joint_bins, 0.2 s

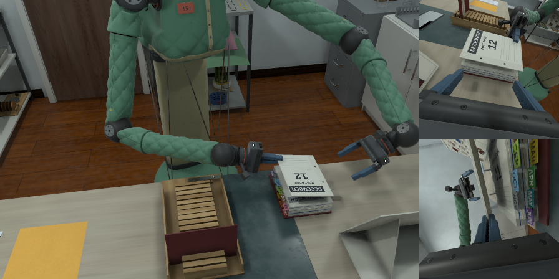R joints 16 21 -39 100 84 -34 31, 711 94 106, 35 92 -16, -4 -15 -99, 3. L joints 58 44 -71 66 129 -79 82, 857 283 127, -23 -81 -54, -96 27 0, 110. Torso joints 779. Base. Camera 1575 -504 1012, -74 28 -62, 38 92 -3

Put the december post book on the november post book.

127 127 128 125 131 128 123 1 128 128 128 128 128 128 128 255 128 128 128 128
